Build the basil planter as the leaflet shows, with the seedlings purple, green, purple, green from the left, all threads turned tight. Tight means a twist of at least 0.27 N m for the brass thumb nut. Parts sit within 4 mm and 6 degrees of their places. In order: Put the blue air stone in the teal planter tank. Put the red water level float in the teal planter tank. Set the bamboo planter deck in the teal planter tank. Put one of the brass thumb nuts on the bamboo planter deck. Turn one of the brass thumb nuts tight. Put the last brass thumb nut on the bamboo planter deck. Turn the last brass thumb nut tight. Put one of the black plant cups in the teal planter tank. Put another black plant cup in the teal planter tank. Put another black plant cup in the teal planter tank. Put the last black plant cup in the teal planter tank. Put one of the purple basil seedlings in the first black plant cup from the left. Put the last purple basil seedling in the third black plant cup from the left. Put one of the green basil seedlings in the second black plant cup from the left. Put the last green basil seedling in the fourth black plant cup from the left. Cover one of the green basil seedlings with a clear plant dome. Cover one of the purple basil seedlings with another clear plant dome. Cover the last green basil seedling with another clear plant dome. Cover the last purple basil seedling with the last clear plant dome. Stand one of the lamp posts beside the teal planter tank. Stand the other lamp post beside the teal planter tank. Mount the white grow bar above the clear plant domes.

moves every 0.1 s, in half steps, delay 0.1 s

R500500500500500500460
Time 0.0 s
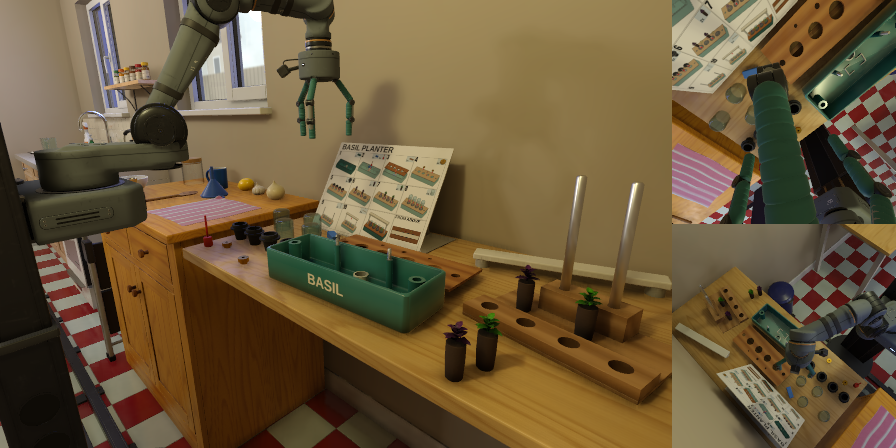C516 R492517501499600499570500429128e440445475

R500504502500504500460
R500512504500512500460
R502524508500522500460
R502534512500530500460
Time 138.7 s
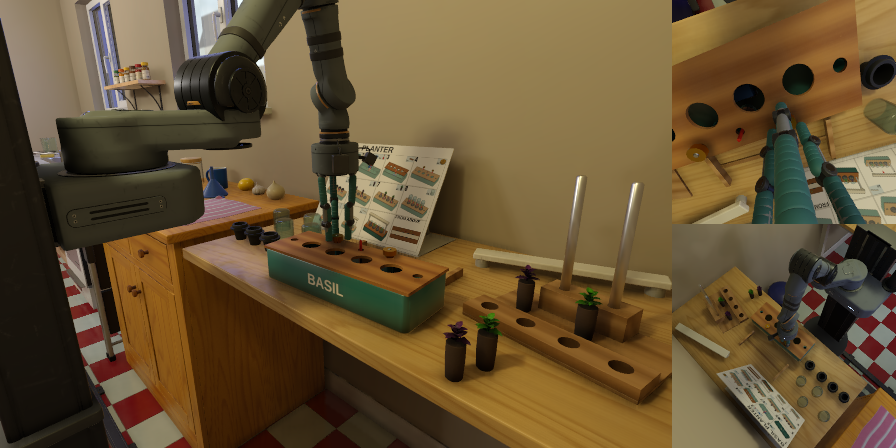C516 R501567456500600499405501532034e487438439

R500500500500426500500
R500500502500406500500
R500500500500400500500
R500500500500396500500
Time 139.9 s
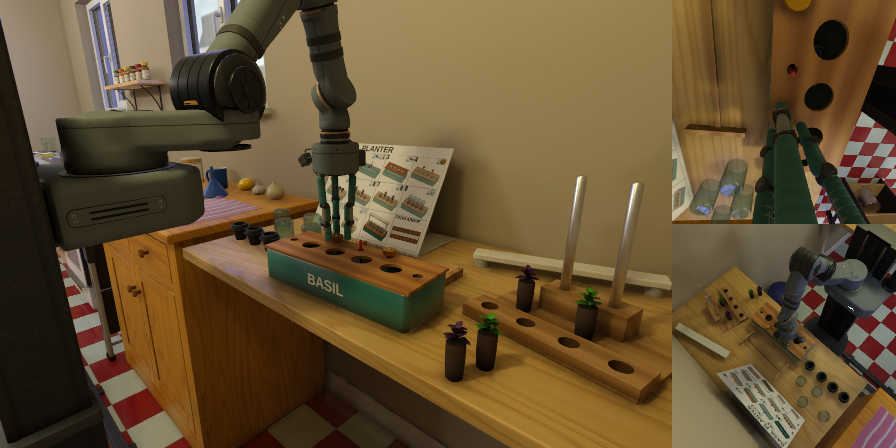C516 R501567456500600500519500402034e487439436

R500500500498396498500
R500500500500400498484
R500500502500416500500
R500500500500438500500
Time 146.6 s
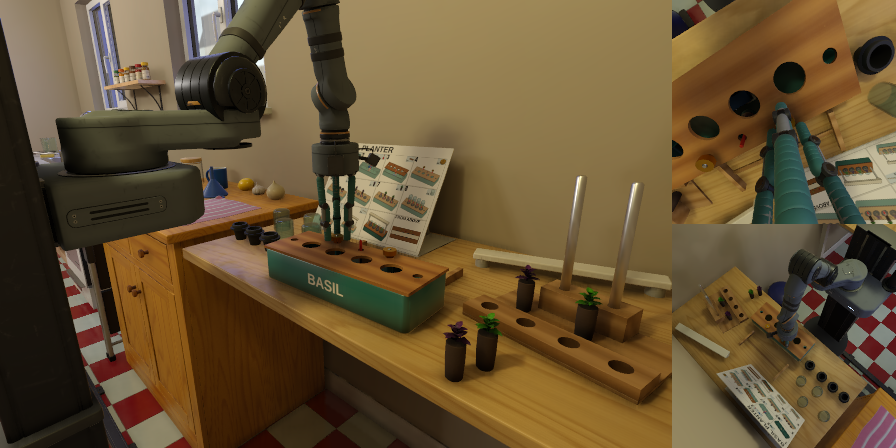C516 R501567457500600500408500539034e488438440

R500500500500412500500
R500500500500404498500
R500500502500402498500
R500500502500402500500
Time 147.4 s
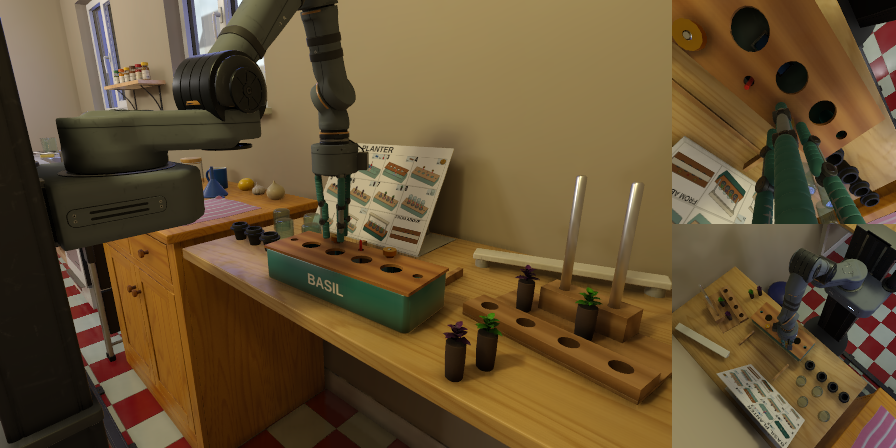C516 R501567457500600500440500420034e487439438

R500500500500402500500
R500500500500404500500
R500500500500406500485
R500500500500420500500
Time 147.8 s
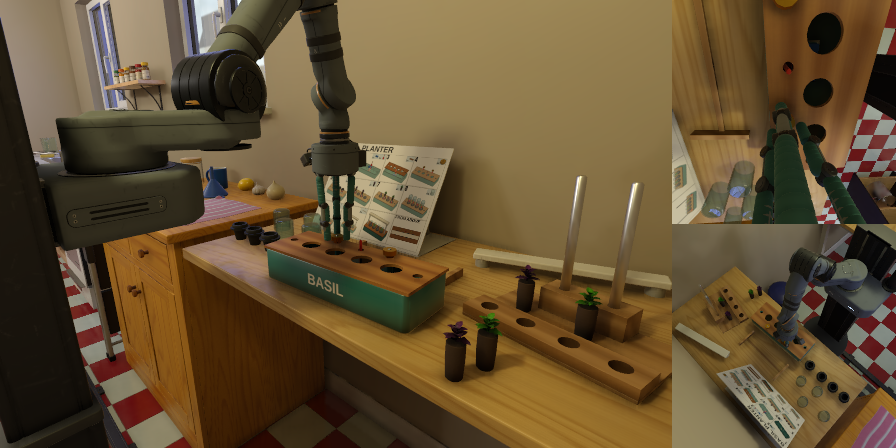C516 R501567457500600500509500400034e487439437

R500500500500440500500
R500500500500468500500
hold
R500500500500502500500
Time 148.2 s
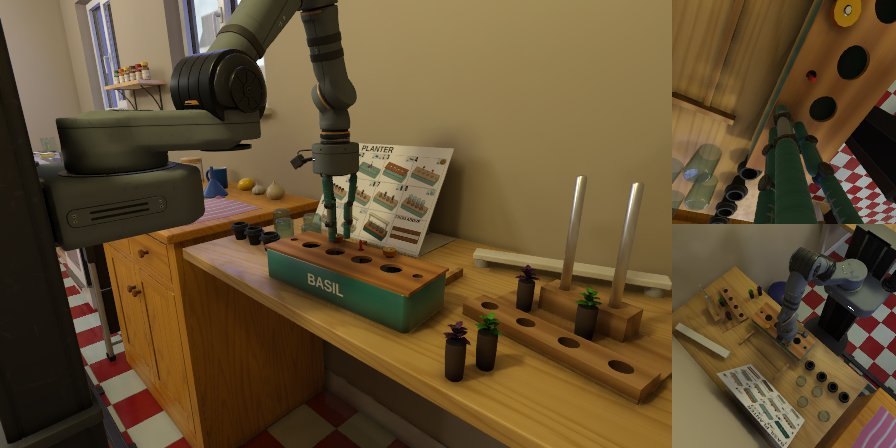C516 R501567457500600500544500410026e487439436

R500500500500504500491
R500500500500502500500
hold
hold
R500500500500510500500
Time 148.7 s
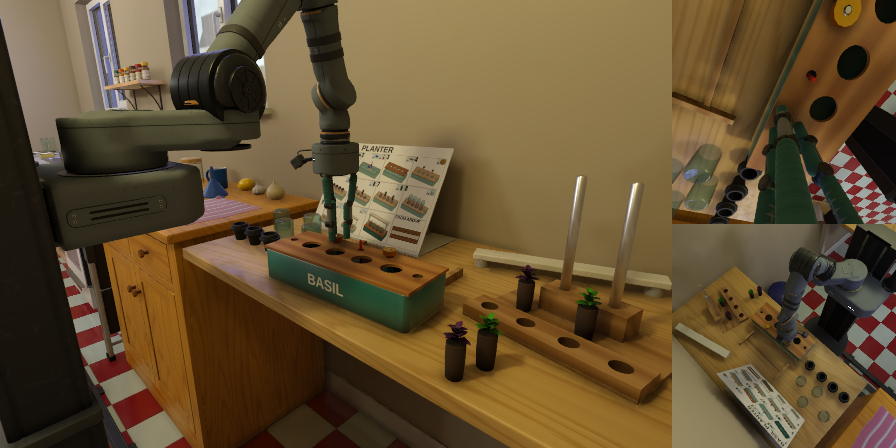C516 R501567457500600500543500410025e487439436

R500500500500518500500
R500500500500516500500
hold
hold
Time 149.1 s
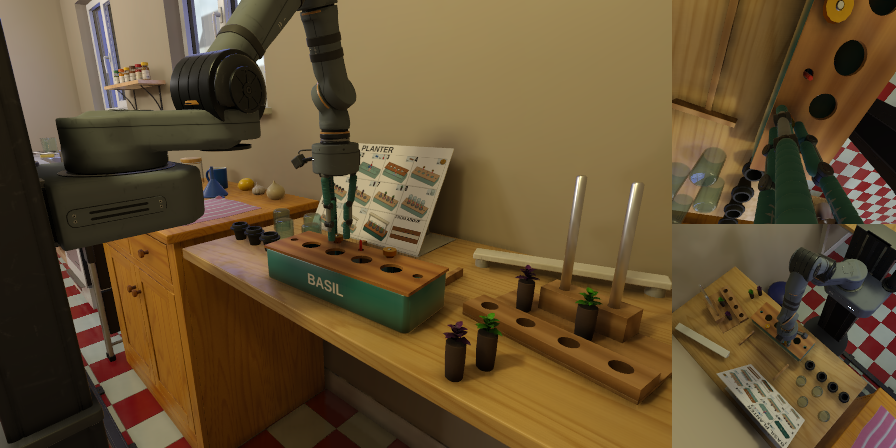C516 R501567457500600500537500407026e487439436

R500500500500508500500
R500500500500512500500
hold
hold
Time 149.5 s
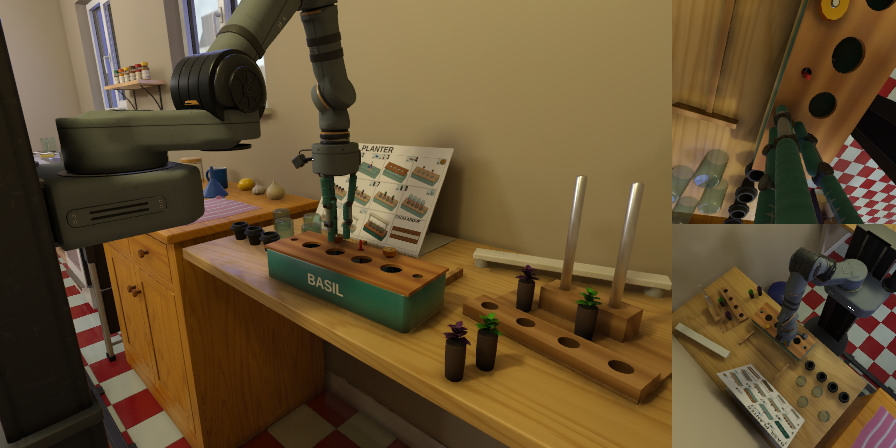C516 R501567457500600500533500406026e487439437

R500500500500504500511
hold
hold
hold
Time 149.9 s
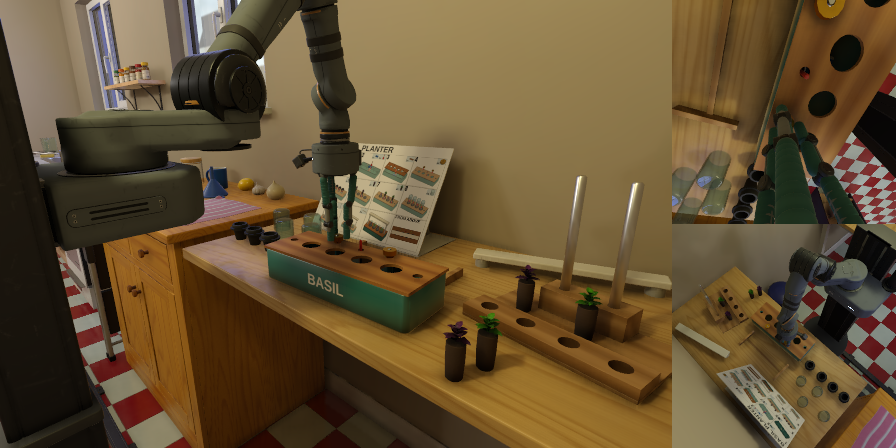C516 R501567457500600500531500405033e487439437

hold
hold
R500480502
R496460504500498500529
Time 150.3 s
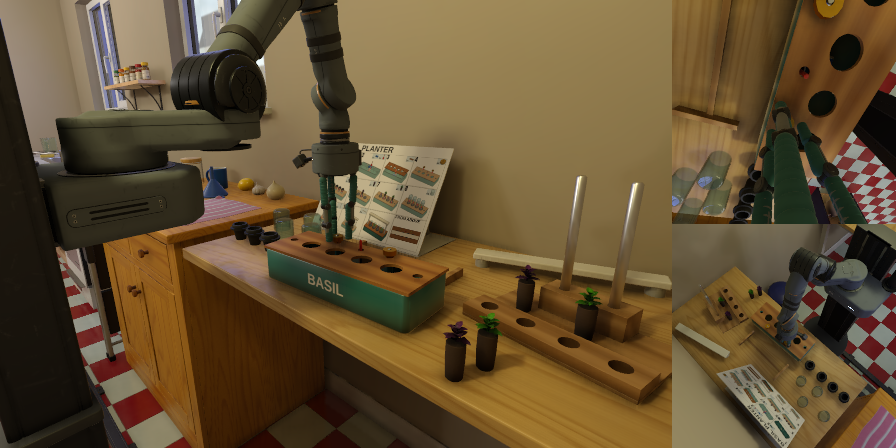C516 R501565457500600500530500405037e487438436

R484460512500490500500
R472474522500482500500
R458492539500472500500
R447506549500466500500
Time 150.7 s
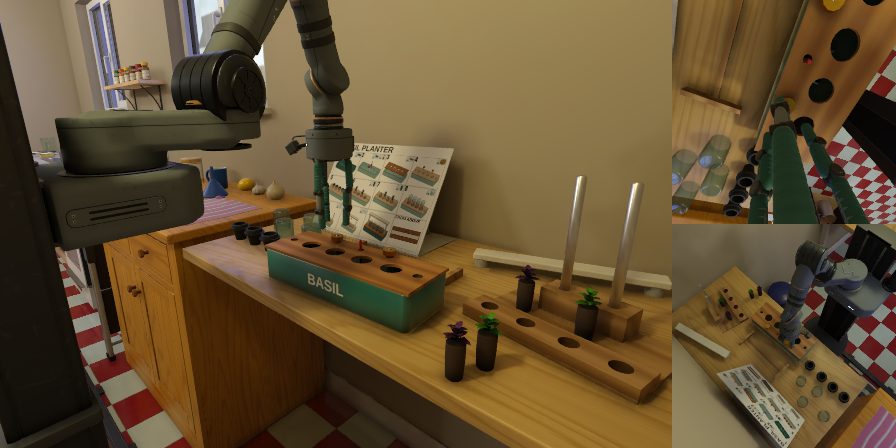C516 R497559460500600500539500408054e482435434

R441514555500464500500
R441514553500462500500
R441514553500462500500
R441514553500462502500
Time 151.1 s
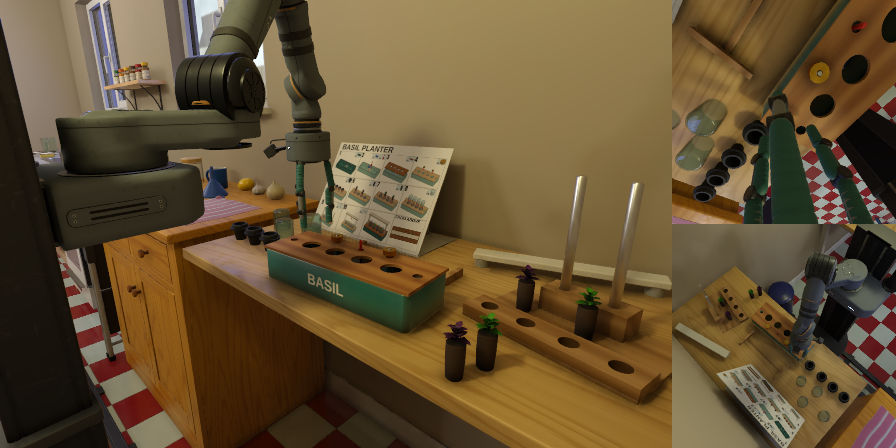C516 R485562472500600500563499422066e475436444

R441512553502464502500
R445512549502466500500
R454518541500472500500
R466524530500478500500
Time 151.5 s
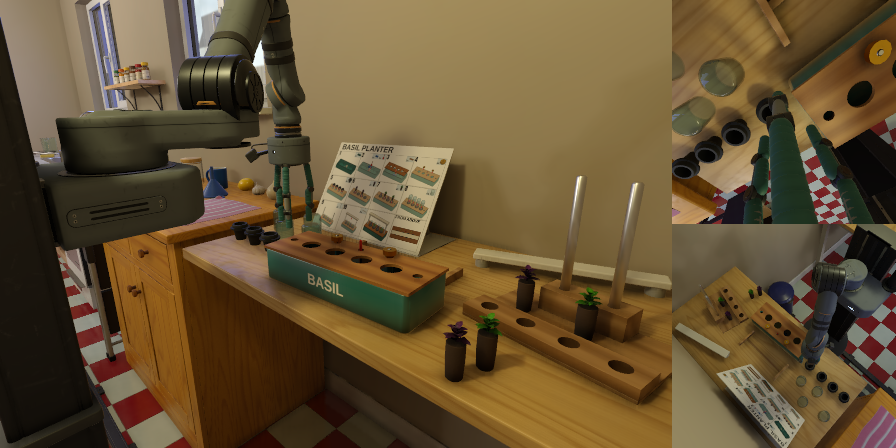C516 R473565483500600500581500442066e468439453

R480526518502486500500
R492524508
R498516500
hold
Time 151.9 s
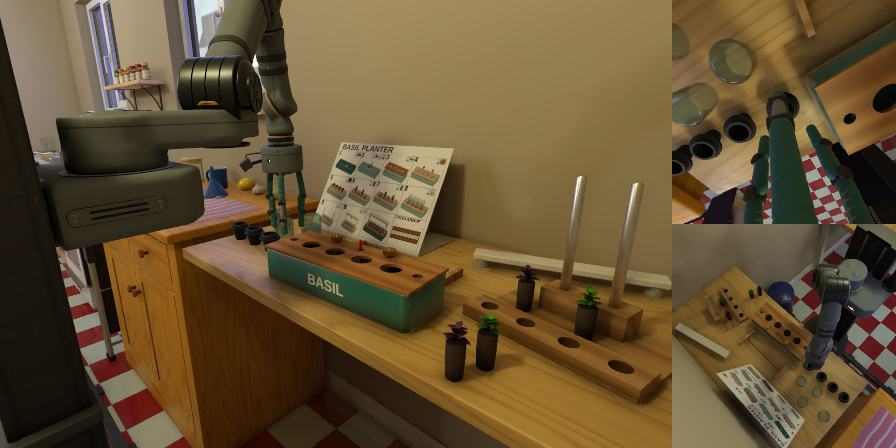C516 R469570486500600500586500449066e465443460

hold
hold
R502512500
R504524500
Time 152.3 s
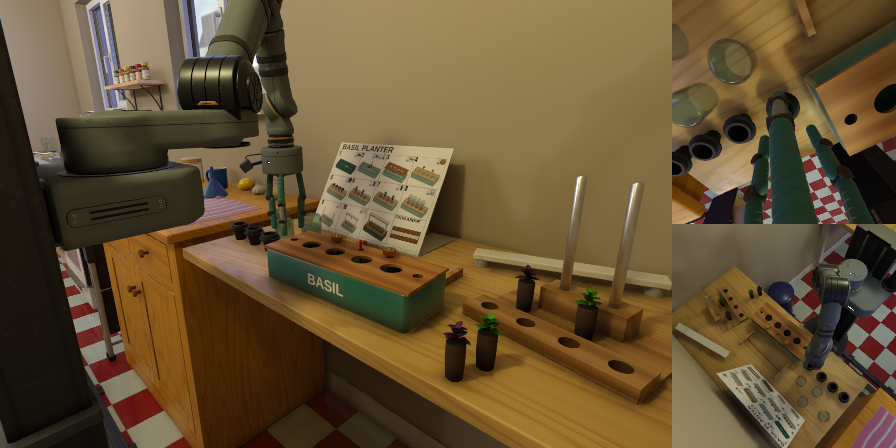C516 R469572486500600500586500449066e465444461

R504532502
R504534502500498500500
R502528500
R500518500
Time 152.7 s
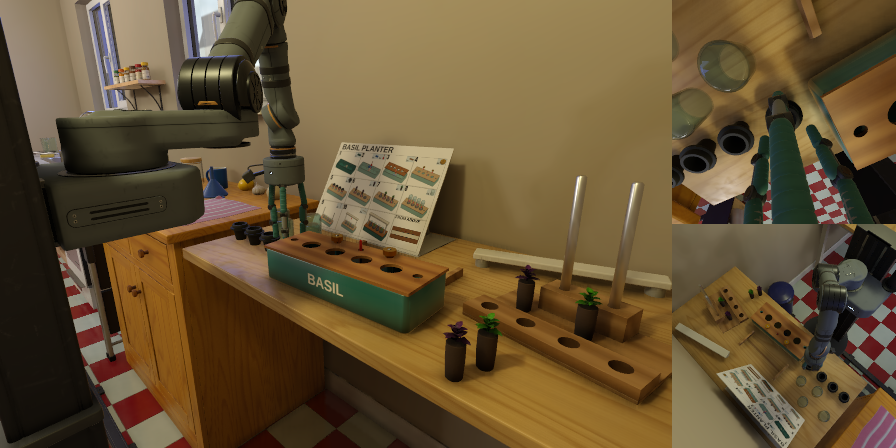C516 R470578486500600500586500450066e466450465

hold
hold
R500500500
R500500500500500500478
hold
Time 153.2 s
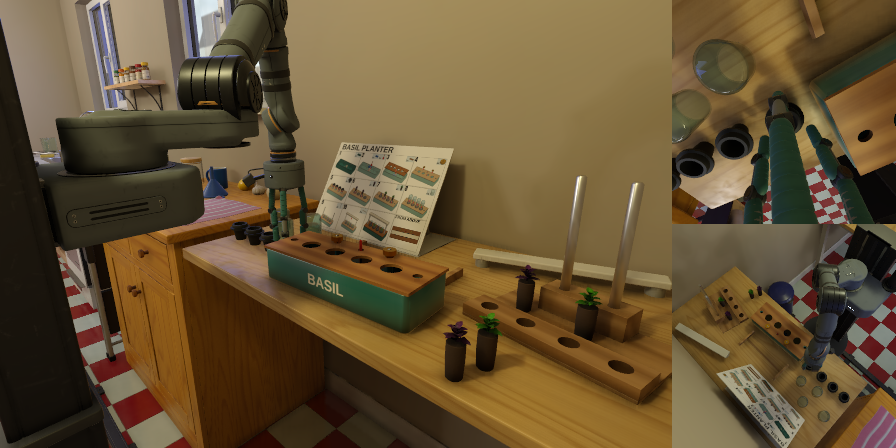C516 R470579486500600500586500450066e466450465

R500500500
hold
hold
hold
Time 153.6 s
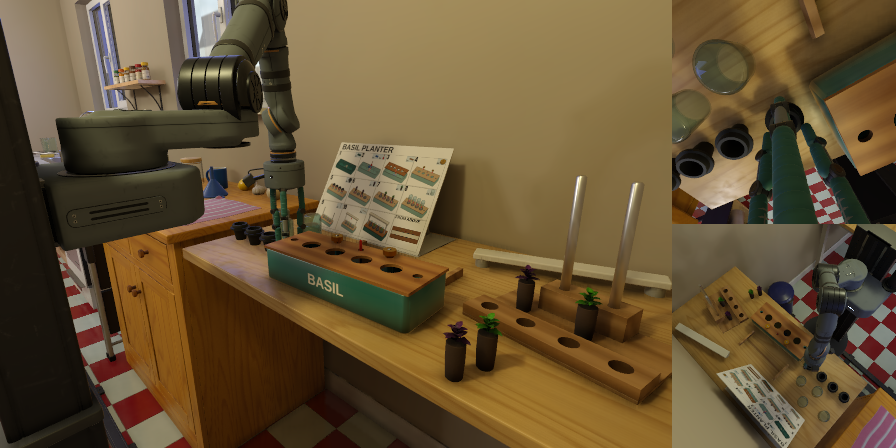C516 R470579486500600500586500450045e466450465

hold
hold
R500478500
R502452498
R506424492
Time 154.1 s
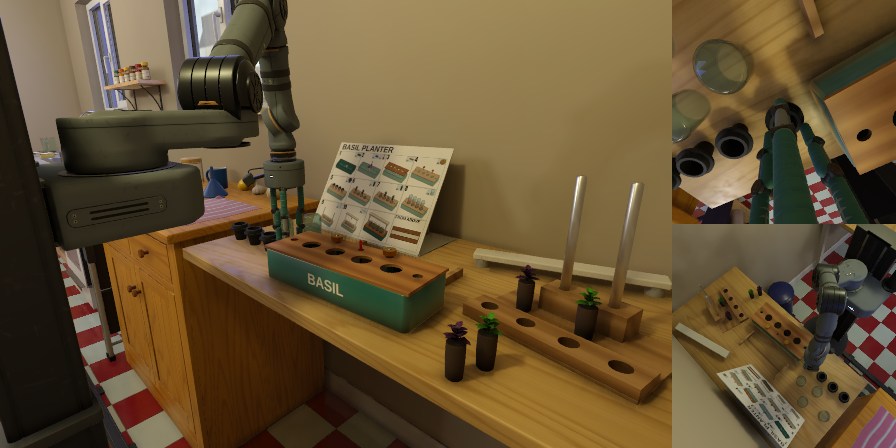C516 R470576487500600500586500449045e466446462

R514404482500498502500
R526402470500496502500
R539412454498494500500
R553432437498492500500
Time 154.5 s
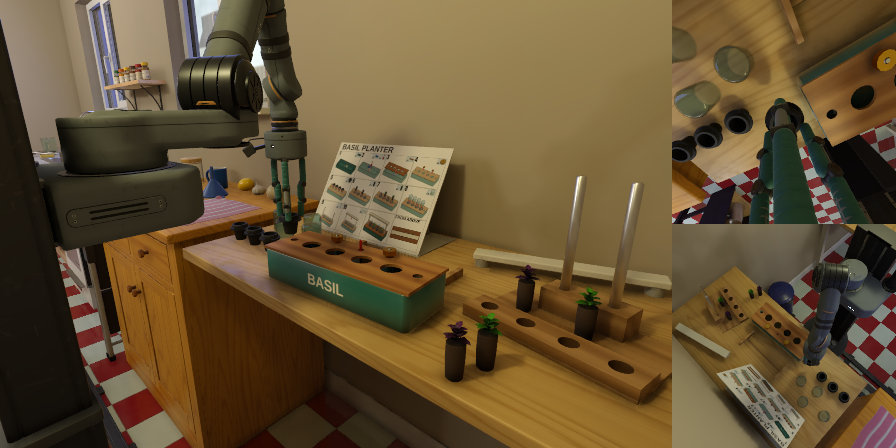C516 R474556482500600501587501451045e467433445

R563452425498490500500
R571474417498488500500
R575490415498488500500
R575502415498490500500
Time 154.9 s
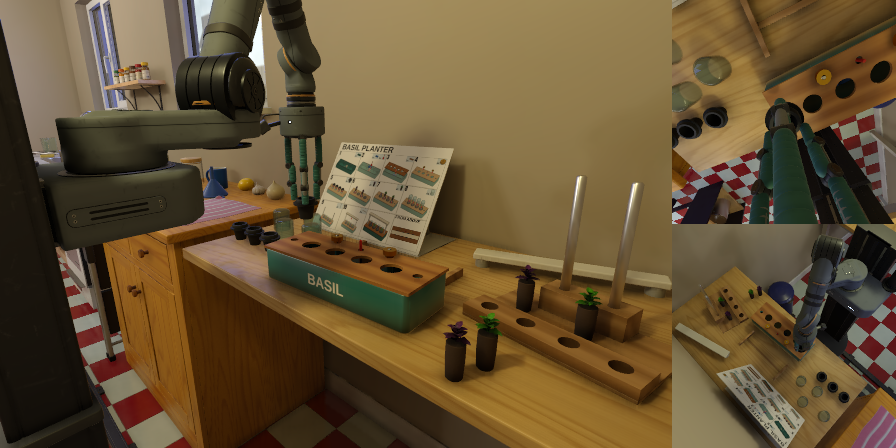C516 R487547465499600500591501459045e473428428

R573506415498490498500
R571506415498488498500
R573504415500488498500
R573506415500488498500
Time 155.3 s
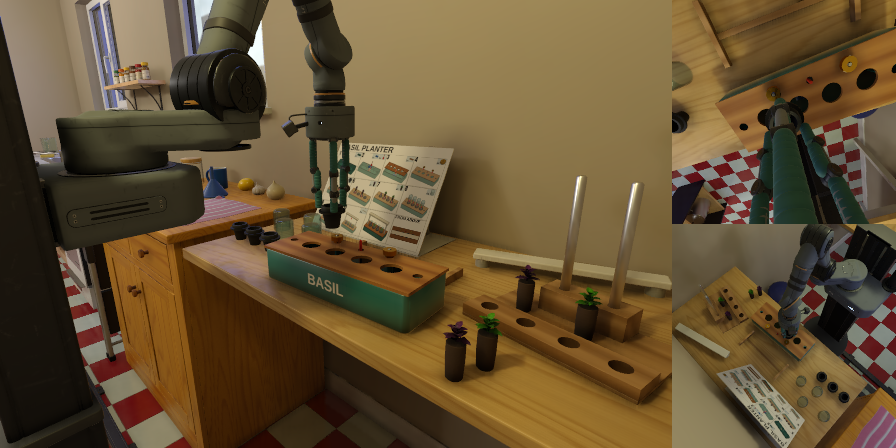C516 R501548449499600500594501465045e479428419

R573506415498488500500
R573506417498488500500
R571506419498490498500
R561512429500492498500
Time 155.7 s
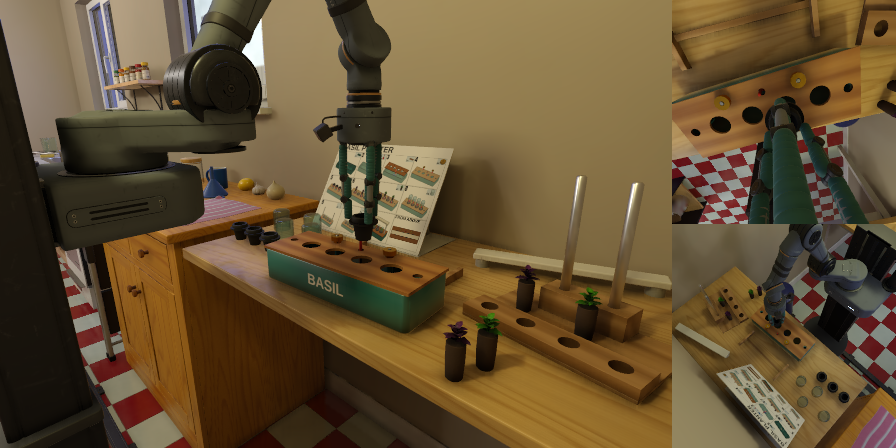C516 R518550428499600500597501475045e490430405

R547518443500492498500
R528524468
R512524488498498498500
R502516500
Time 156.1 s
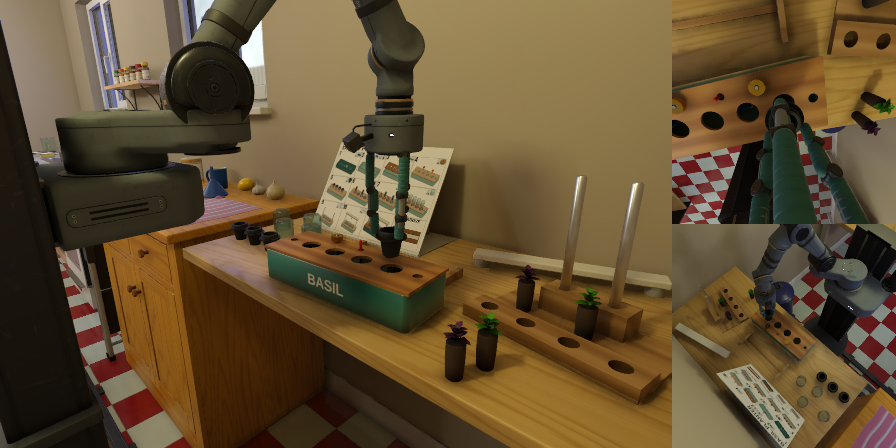C516 R527554418499600501598501479045e496433402

hold
hold
hold
R498516500
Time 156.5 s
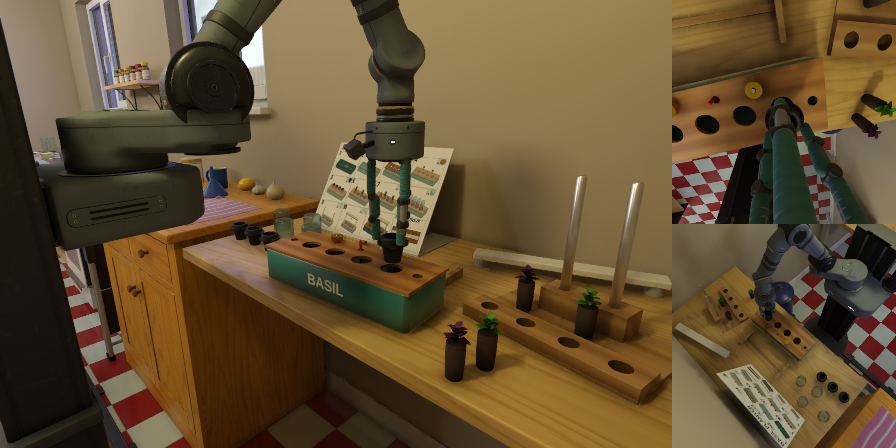C516 R527555418500600500598500479045e496433402

R496536498
R498546498e522528504
R500546498e524532506
R500538498e520522510
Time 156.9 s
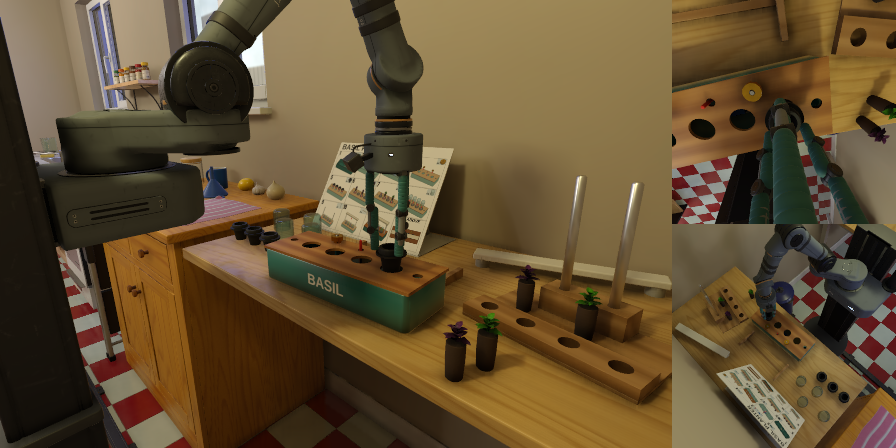C516 R526563418499600500598500479045e501439404

R500526500
hold
hold
R498500498
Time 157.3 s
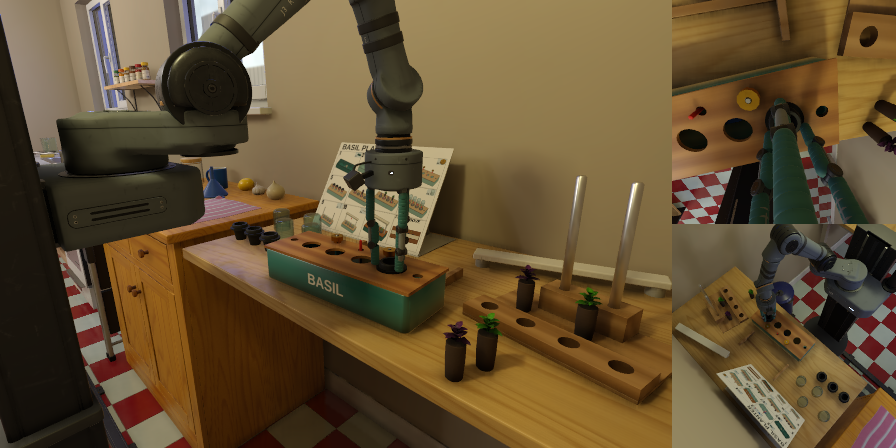C516 R526568418500600500598500479045e503441405

hold
R500500502500502500513
hold
hold
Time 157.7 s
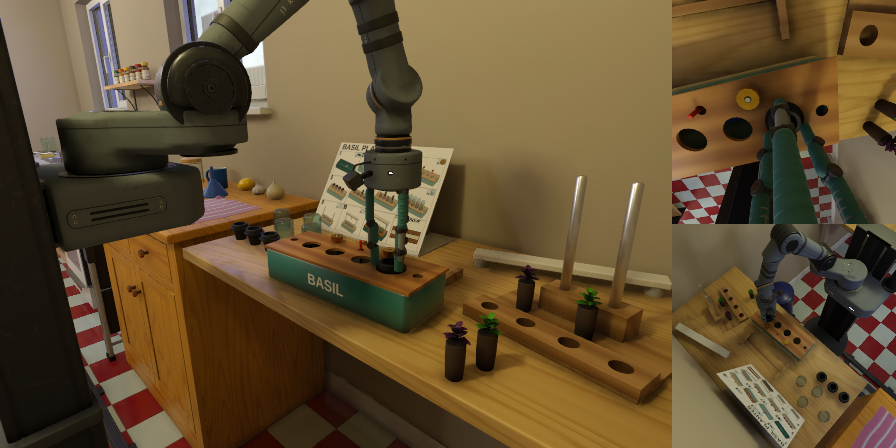C516 R526568418500600500598500479047e503441405

hold
hold
hold
R500478500
